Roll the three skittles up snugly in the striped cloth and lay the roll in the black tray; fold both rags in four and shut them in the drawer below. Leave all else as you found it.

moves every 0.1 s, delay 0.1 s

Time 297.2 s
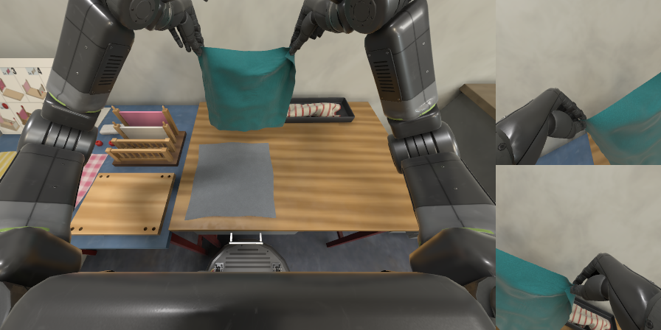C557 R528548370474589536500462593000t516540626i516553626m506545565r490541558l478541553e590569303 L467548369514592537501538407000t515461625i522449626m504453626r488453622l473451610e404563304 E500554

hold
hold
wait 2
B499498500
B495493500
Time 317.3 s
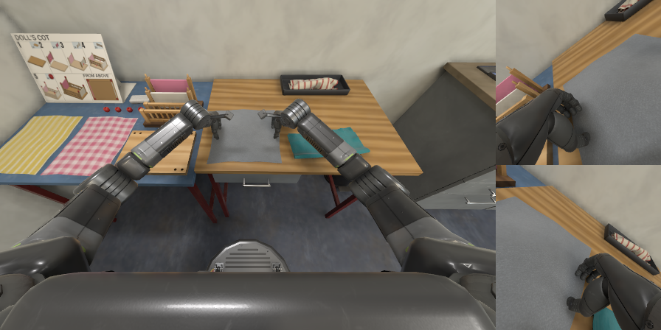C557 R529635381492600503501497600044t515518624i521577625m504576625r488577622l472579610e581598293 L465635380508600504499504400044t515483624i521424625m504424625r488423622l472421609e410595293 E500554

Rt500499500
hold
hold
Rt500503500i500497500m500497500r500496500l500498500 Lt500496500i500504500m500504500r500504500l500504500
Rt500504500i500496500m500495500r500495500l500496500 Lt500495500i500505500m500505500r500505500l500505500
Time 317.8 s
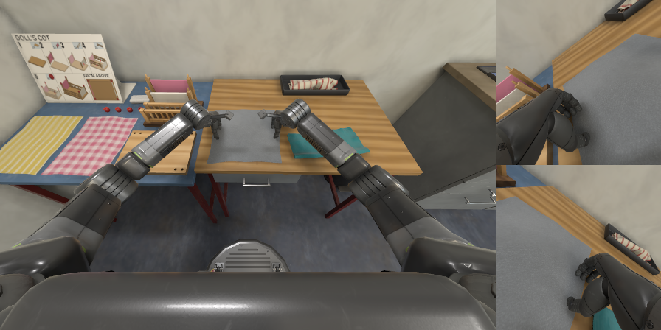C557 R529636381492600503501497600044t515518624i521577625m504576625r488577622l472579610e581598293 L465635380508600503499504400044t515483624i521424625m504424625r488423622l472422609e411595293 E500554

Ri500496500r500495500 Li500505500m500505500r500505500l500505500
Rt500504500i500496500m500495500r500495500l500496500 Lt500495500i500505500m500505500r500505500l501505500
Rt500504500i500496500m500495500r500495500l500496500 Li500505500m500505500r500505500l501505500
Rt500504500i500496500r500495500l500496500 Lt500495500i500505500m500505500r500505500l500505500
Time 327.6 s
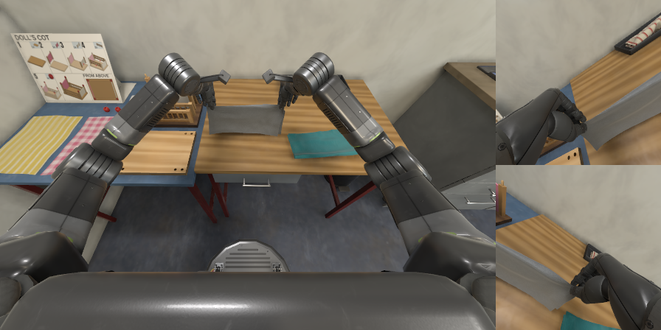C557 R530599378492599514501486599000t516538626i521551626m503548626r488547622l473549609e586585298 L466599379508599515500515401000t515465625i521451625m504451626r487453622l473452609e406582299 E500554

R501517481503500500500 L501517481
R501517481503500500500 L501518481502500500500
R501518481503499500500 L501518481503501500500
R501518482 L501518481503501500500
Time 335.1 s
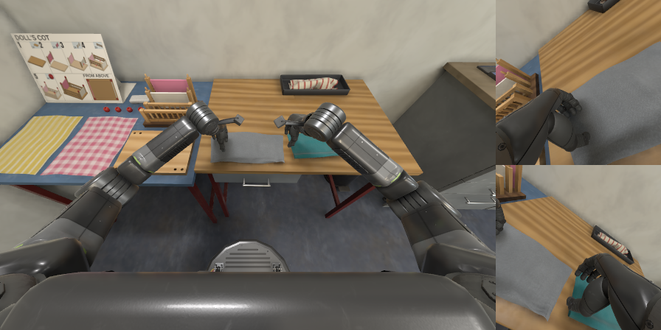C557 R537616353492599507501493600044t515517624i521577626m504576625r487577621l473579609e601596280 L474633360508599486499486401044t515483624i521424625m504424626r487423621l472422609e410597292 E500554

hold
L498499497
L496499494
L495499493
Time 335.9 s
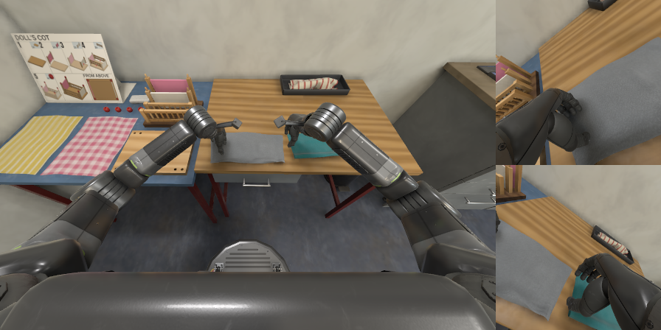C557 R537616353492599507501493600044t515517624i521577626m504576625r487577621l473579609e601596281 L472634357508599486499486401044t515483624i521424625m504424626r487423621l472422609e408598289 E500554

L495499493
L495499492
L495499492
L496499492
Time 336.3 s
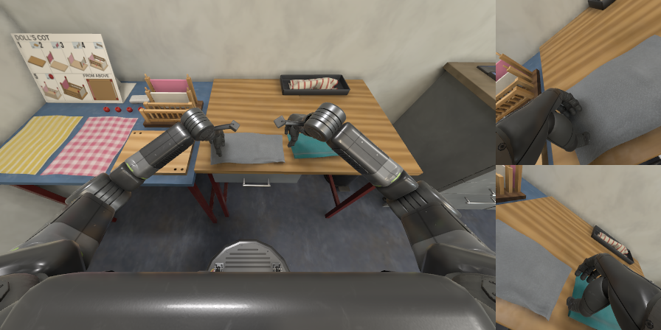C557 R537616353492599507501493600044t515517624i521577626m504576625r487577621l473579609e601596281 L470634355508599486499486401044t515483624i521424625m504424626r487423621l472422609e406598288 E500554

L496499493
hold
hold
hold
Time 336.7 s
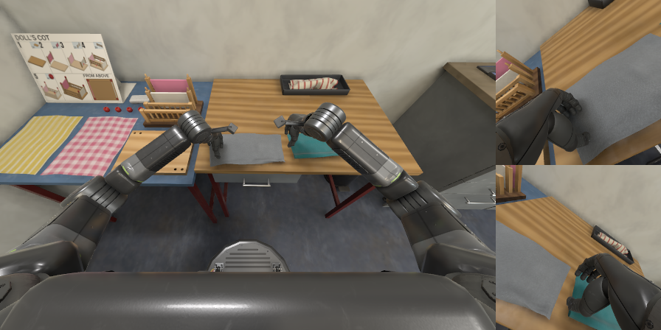C557 R537616353492599507501493600044t515517624i521577626m504576625r487577621l473579609e601596281 L469634353508599486499486401044t515483624i521424625m504424626r487423621l472422609e404598286 E500554

L500489500e498493505
L500478501501501500500
L499467506504505500500
L500463509506510500500
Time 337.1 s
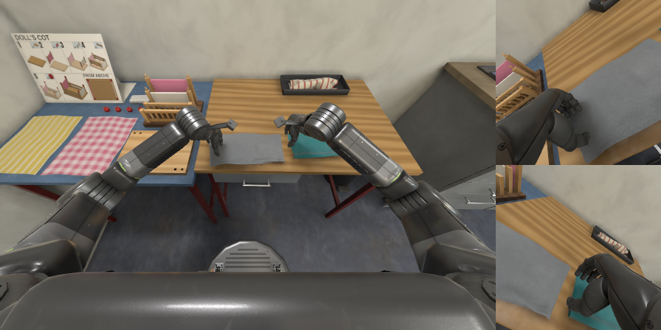C557 R537616353492599507501493600044t515517624i521577626m504576625r487577621l473579609e601596281 L469629353508599487499487401044t515483624i521424625m504424626r487423621l472422609e403596288 E500554

L500464515508512499500
L500470517508512499500
L499480515507510499500
L500487511505507499500
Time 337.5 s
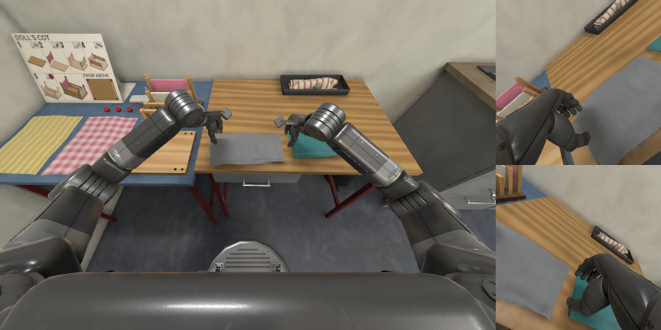C557 R537616353492599507501493600044t515517624i521577626m504576625r487577621l473579609e601596281 L469617359507600496483497401044t515483624i521424625m504424626r487423621l472422609e401591290 E500554

L500494506
L500497502501501500500
hold
hold
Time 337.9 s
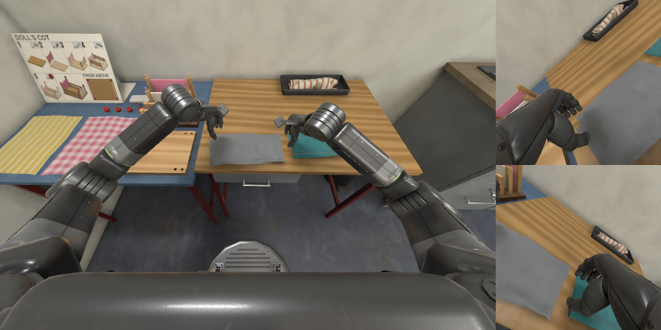C557 R537616353492599507501493600044t515517624i521577626m504576625r487577621l473579609e601596281 L469615362507600498479500402044t515483624i521424625m504424626r487423621l472422609e401590291 E500554

hold
hold
hold
L500500498
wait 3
B499500500
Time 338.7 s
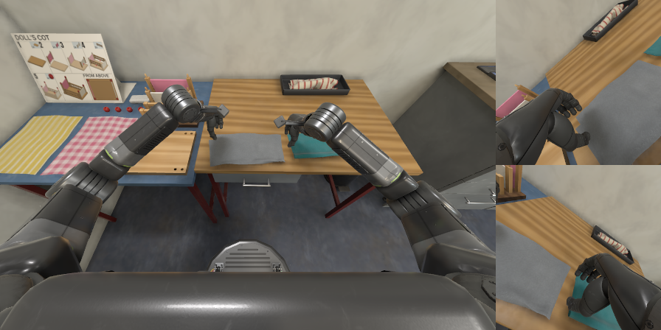C557 R537616353492599507501493600044t515517624i521577626m504576625r487577621l473579609e601596281 L469615361507600498479500402044t515483624i521424625m504424626r487423621l472422609e401590291 E500554

B493501500
B480502500
B466504500
B453505500
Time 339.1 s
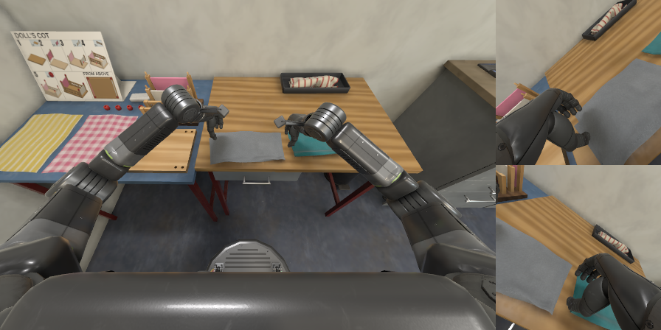C558 R537616352492599507501494600044t515517624i521577626m504576625r487577621l473579609e601596280 L469616360507600498479499402044t515483624i521424625m504424626r487423621l472422609e401590290 E500554

B444506500
L499498498 B439507500
B438507500
B440507500
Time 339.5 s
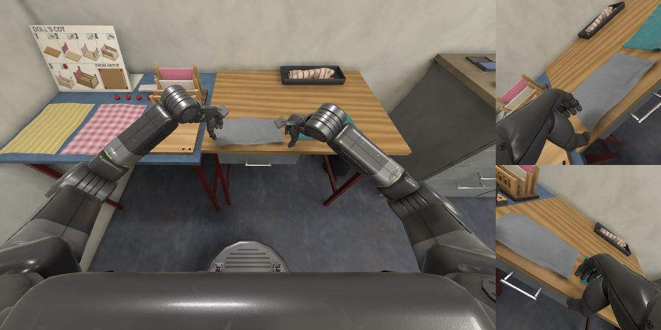C557 R537616353492599507501493600044t515517624i521577626m504576625r487577621l473579609e601596284 L469615361507600499479500402044t515483624i521424625m504424626r487423621l472422609e401590294 E500554

B446506501
B456505500
B468503500
B482502500
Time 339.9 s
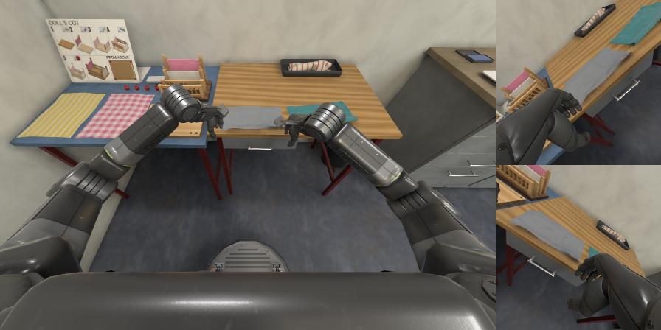C557 R537615354492599508501492600044t515517624i521577626m504576625r487577621l473579609e601596284 L469614362508600499479501402044t515483624i521424625m504424626r487423621l472422609e401590294 E500554

hold
hold
hold
R500499499
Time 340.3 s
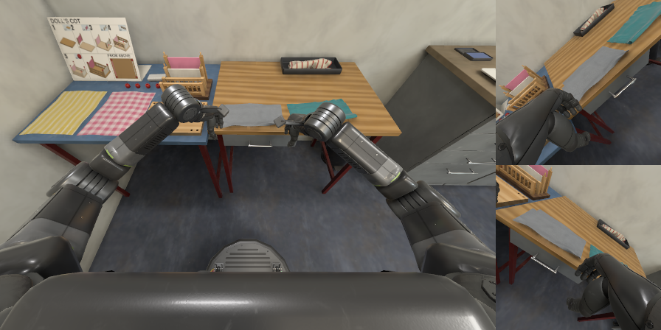C557 R537616354492599507501493600044t515517624i521577626m504576625r487577621l473579609e601596280 L469615362507600498479500402044t515483624i521424625m504424626r487423621l472422609e401590291 E500554

hold
hold
hold
hold
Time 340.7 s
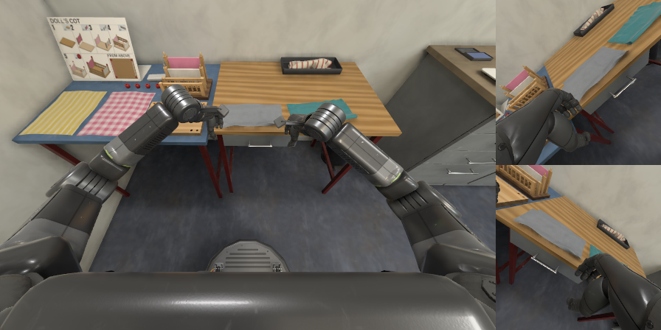C557 R537616353492599507501493600044t515517624i521577626m504576625r487577621l473579609e601596281 L469615361507600499479500402044t515483624i521424625m504424626r487423621l472422609e401590291 E500554

hold
hold
hold
R497502499503500500500t500502500i500497500m500498500r500498500l500499500
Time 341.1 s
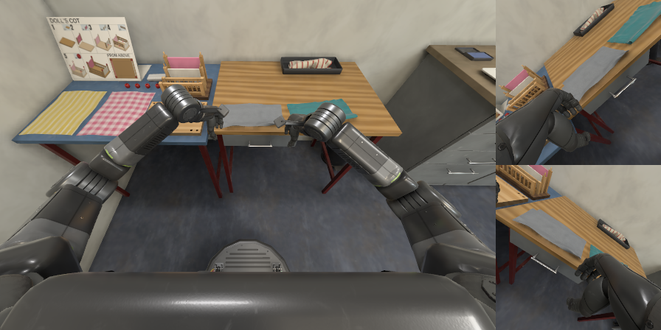C557 R537616353492599507501493600044t515517624i521577626m504576625r487577621l473579609e601596280 L469615361507600498479500402044t515483624i521424625m504424626r487423621l472422609e401590291 E500554

R493506499507500499500i500499500m501500500r500495500l500495500
R488511499511500499500t500507499i500497499m500499500
R485515500515501499500t500504500i500496500m500496500l500498500
R482519500517501499500t500504500i500497500m500498500l500499500
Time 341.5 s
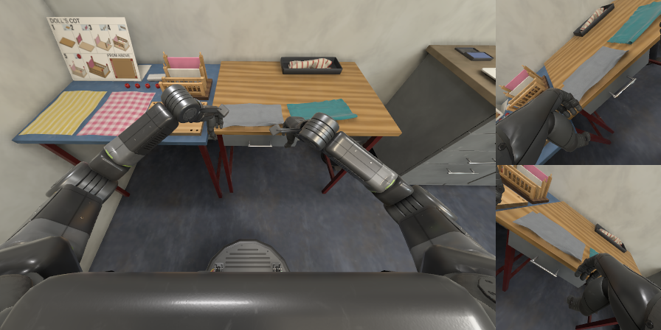C557 R534619354493598517501483599038t515522624i521574625m504575625r487572621l472575609e600598279 L469615361507600498479500402044t515483624i521424625m504424626r487423621l472422609e401590291 E500554

R480522499519501498500t500499500i500499500
R479524499520500498500t500502500i500499500m500499500
R481525499520500499500t500506499i500496500m500498500
R481527500520500499500t499500500i501500500m500499500
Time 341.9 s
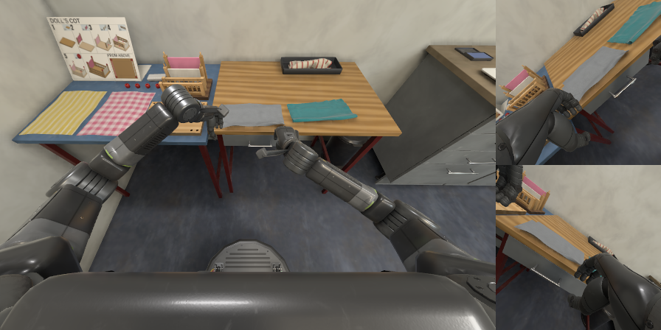C557 R527628355495591541501459591033t515524624i521571625m504573625r487572621l472574609e596607273 L469615361507600498479500402044t515483624i521424625m504424626r487423621l472422609e401590291 E500554

R482527502520501498500i500501500m500499500e481522482
R482528507519502498500t500496501e477520487
R484529514519502498500
R486528520517501498500
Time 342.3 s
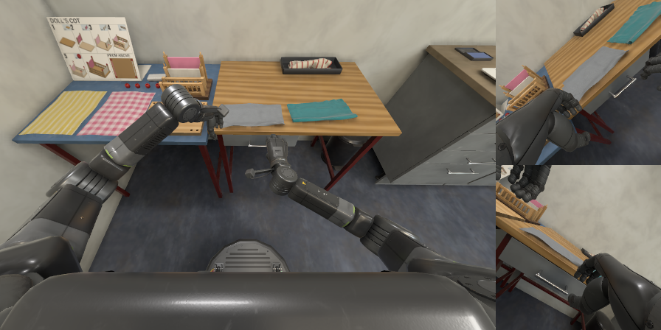C557 R520638358498578562501438578034t515523624i521571625m504571625r487572621l472574609e589616266 L469615362507600498479500402044t515483624i521424625m504424626r487423621l472422609e401590291 E500554

R490525521515501498500
R493518517511501499500
R496513512507500500500
R498505506504500500500
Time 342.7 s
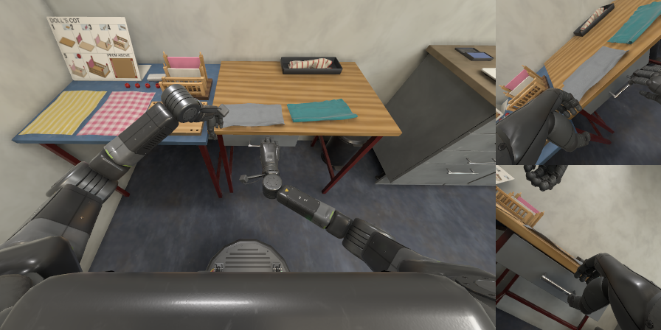C557 R516647366500566575501425566034t515522625i521571625m504571625r487572621l472574609e578620265 L469615361507600498479500402044t515483624i521424625m504424626r487423621l472422609e401590291 E500554

hold
hold
hold
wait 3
R502498500
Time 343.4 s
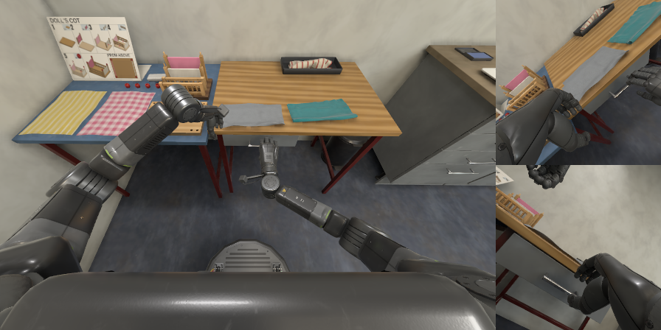C557 R516648367500564577501423564034t515522625i521571625m504571625r487572621l472574609e576621266 L469615361507600498479500402044t515483624i521424625m504424626r487423621l472422609e401590291 E500554

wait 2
R500499499
hold
Rt500503500i500498500m500498500r500498500l500498500
R497500500499500500500t500505499i500499500m500499500r500497500l500497500
R494501502498499501500t500509498i500496499m500498499
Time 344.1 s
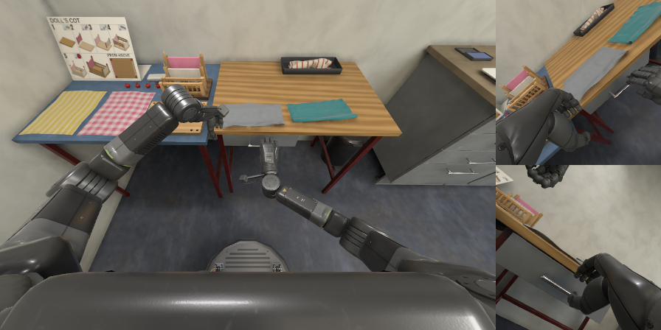C557 R516648367501564577501423564033t515523625i521571625m504571625r487571621l472574609e577621266 L469615361507600498479500402044t515483624i521424625m504424626r487423621l472422609e401590291 E500554

R490502505497499501500t500501500i500499500m500500501
R489503507496498501500t500504499i500498500m500499500
R489505509496498501500t500496501i500500501
R493508510497499501500m500499500
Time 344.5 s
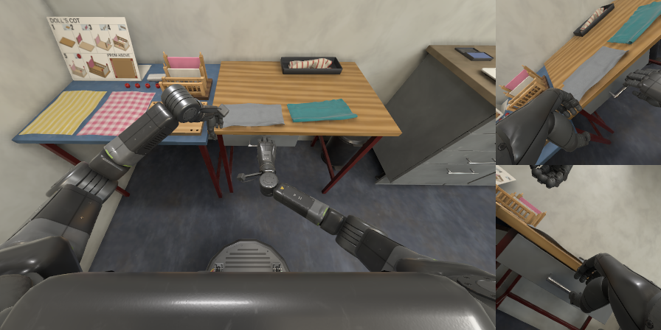C557 R513649369499567574501426567026t515528624i521569625m504570625r487569621l472571610e574621268 L469615361507600498479500402044t515483624i521424625m504424626r487423621l472422609e401590291 E500554

R496510510498499501500
R498510511
R500511511
R500510510
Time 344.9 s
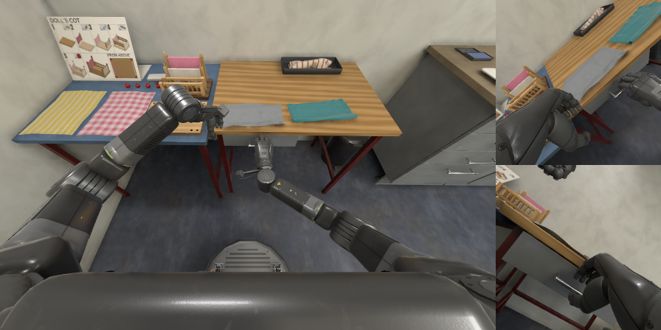C557 R511653373497569572500428570028t515525624i521568626m504569625r487569621l472571610e570620270 L469615361508600498479500402044t515483624i521424625m504424626r487423621l472422609e401590291 E500554

R501508507
R501505505
R501502502
hold
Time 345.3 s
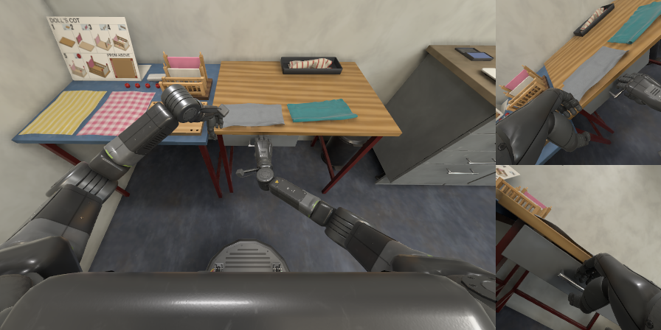C557 R511657377497570572500428570028t515525624i521568626m504569625r487569621l472571610e567620272 L469615361508600498479500402044t515483624i521424625m504424626r487423621l472422609e401590291 E500554

hold
Rt500503500i500496500m500497500r500498500l500497500
Rt500505500i500494500m500495500r500496500l500495500
Rt500505500i500493500m500495500r500496500l500495500
Rt500505500i500493500m500495500r500496500l500494500
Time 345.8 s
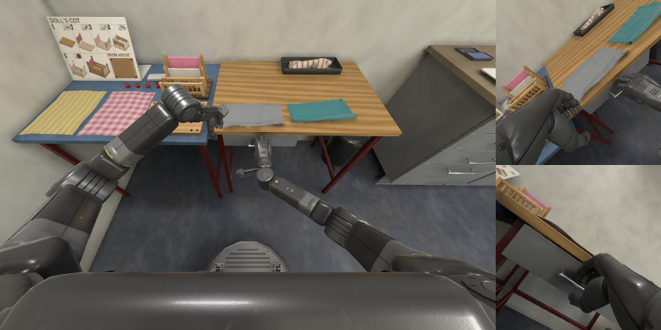C557 R511657377497569572500428570023t515528624i521565626m504566625r488567621l472569610e567619273 L469615361508600498479500402044t515483624i521424625m504424626r487423621l472422609e401590291 E500554

Rt500504500i500493500m500495500r500496500l500494500
Rt500504500i500493500m500495500r500496500l500494500
Rt500504500i500493500m500495500r500496500l501494500
Rt500504500i500498499m500495500r500496500l501494500
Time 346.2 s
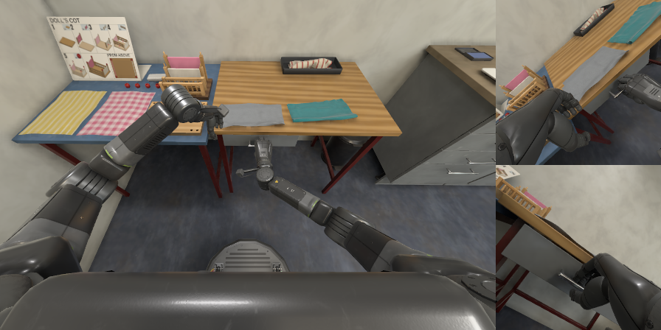C557 R511657377497570572500428570011t515533624i521558626m504560626r488562621l472561610e567619273 L469615361508600498479500402044t515483624i521424625m504424626r487423621l472422609e401590291 E500554

Rt500505500m500494500r500496500l500494500
Rt499500500m500494500r500496500
Rt500506498i500493498m500498499r500498500l500495500
Rt502517493i499487496m500497497r500498499l501498499
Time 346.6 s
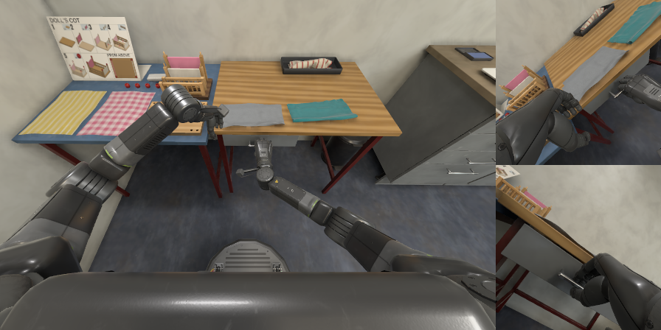C557 R511657377497570572500428570005t515535625i521557626m504554626r487558622l472554610e567619272 L469615361508600498479500402044t515483624i521424625m504424626r487423621l472422609e401590291 E500554

Rt503528487i499482493m501494495r501496499l501497499
Rt504531486i499481492m501493496r501496498l501496499
Rt503528487l501497499
Rr500497499l500497499
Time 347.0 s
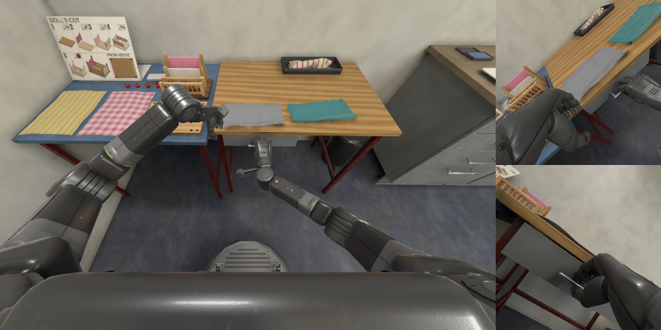C557 R511657377498570572500428570000t516538624i527554626m505553624r488556621l473553610e567619272 L469615361508600498479500402044t515483624i521424625m504424626r487423621l472422609e401590291 E500554

Rt502529486r500498499l499497499
Ri491482492m500495498l499498499
hold
hold
hold
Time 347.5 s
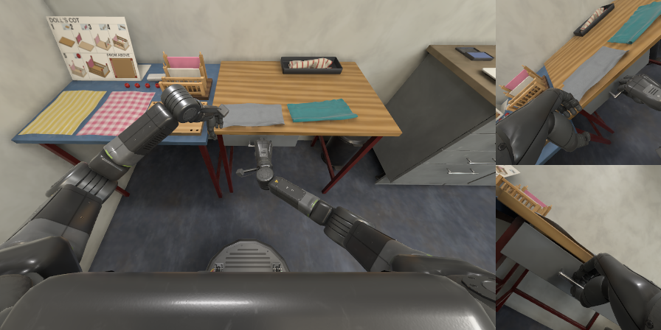C557 R511657377498570572500428570000t516538623i523554626m505553625r488556621l473554609e567619272 L469615361508600498479500402044t515483624i521424625m504424626r487423621l472422609e401590291 E500554

Rt504527487l502497499
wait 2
R500497494e503499500
R500497490
R500497483
R500497476
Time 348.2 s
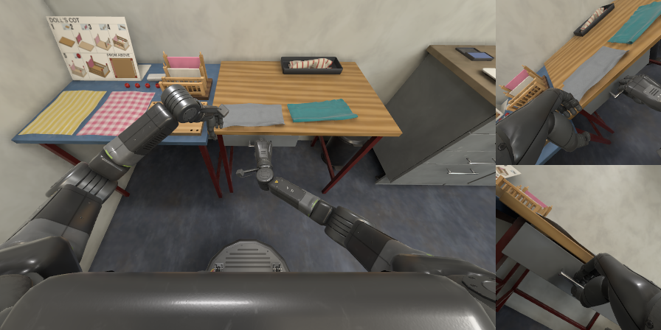C557 R511658376498570572500428570000t515539623i522555626m505553625r488556621l473554609e568619272 L469615361508600498479500402044t515483624i521424625m504424626r487423621l472422609e401590290 E500554

R500497472
R500497471
R500497471
R500497471
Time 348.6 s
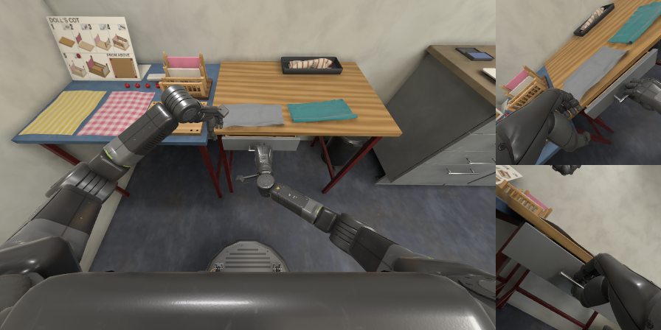C557 R511658369497570572500428570000t515539623i522555626m505553625r488556621l473554609e571621267 L469615361508600498479500402044t515483624i521424625m504424626r487423621l472422609e401590290 E500554

R500497471
R500497471e510504485
R500497470e510503485
R500497470t505526488i498480491m500494496r500496499l502497499e510503485
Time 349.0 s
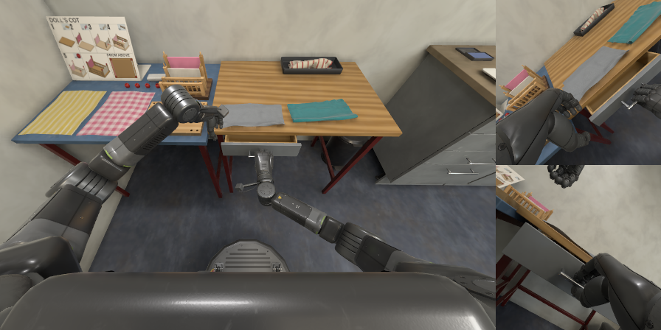C557 R511658360497570572500428570000t515539623i522555626m505553625r488556621l473554609e574623261 L469615361508600498479500402044t515483624i521424625m504424626r487423621l472422609e401590290 E500554

R500497470
R500497470
R501497470
R501497471i502481492r501495498
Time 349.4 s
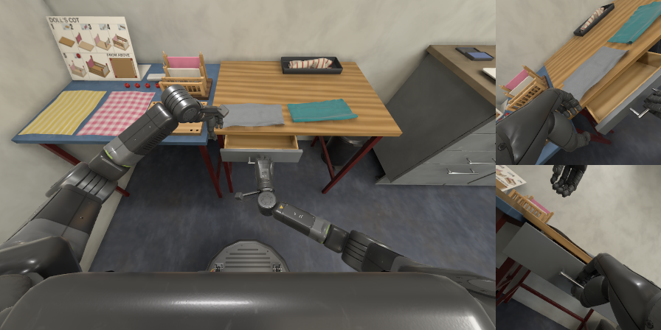C557 R510658351497570572499428570000t516539623i517555626m504553625r487556621l473554609e577624256 L469615361508600498479500402044t515483624i521424625m504424626r487423621l472422609e401590290 E500554

R501497473
R500497475
R498497480t501526488i493480490m500495497l498498499
R498498485
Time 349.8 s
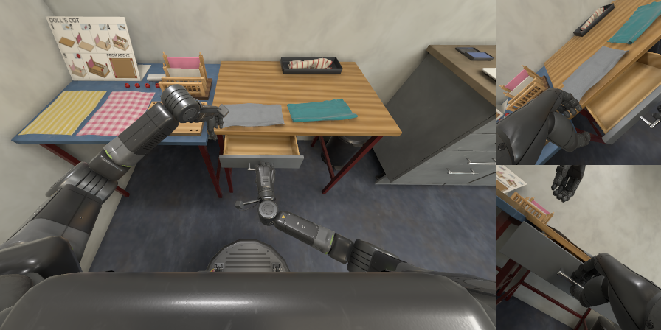C557 R511658343498570572500428570000t519538624i528554626m504552624r488555621l475554609e579625251 L469615361507600498479500402044t515483624i521424625m504424626r487423621l472422609e401590290 E500554

R498497490
R500497492i498481491l500497499
hold
hold
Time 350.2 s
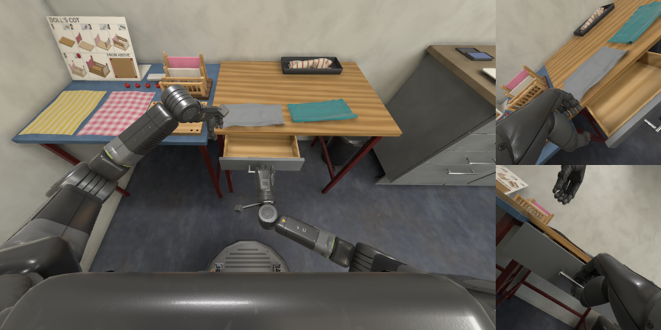C557 R510658340498570572500428570000t516539623i520554626m504553624r488555621l473555609e579625250 L469615361508600498479500402044t515483624i521424625m504424626r487423621l472422609e401590290 E500554

Ri502482492l501498499
R500497492
R500497488
R500497485l500499500
R500497483e504500494
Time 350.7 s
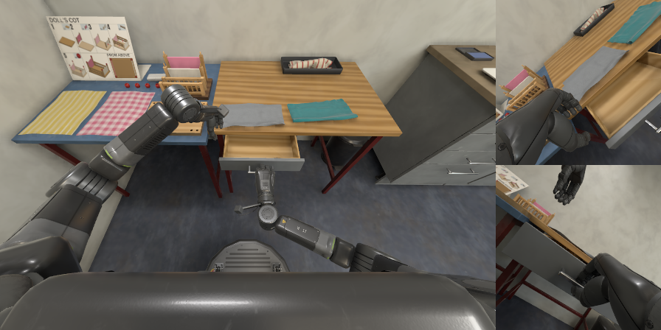C557 R510658339497570572499428570000t516539623i517555625m504553624r488555621l473555609e580625249 L469615361508600498479500402044t515483624i521424625m504424626r487423621l472422609e401590290 E500554

R500497483
R501497483
R501497483t502524489i503481492r501495498l499498500
R501497483
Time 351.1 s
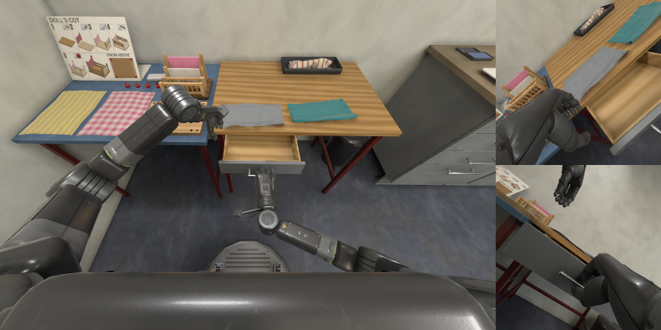C557 R510658335497570572499428570000t516540623i517555625m504553625r488555621l473555609e581625247 L469615361508600498479500402044t515483624i521424625m504424626r487423621l472422609e401590290 E500554

R501497484
R501497484l499497499
R501497483
R501497483
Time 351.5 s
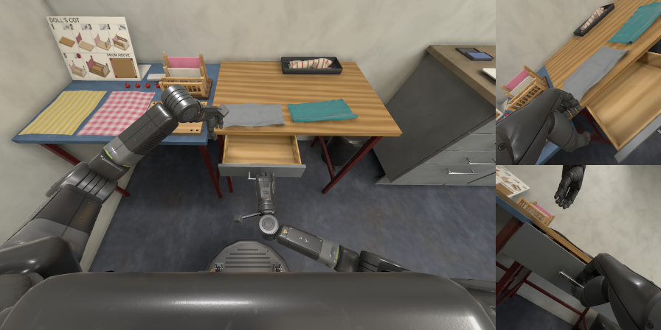C557 R510658331497570572499428570000t516539623i517555625m504553625r488555621l472555609e582625245 L469615361508600498479500402044t515483624i521424625m504424626r487423621l472422609e401590290 E500554

R501497485
hold
hold
hold
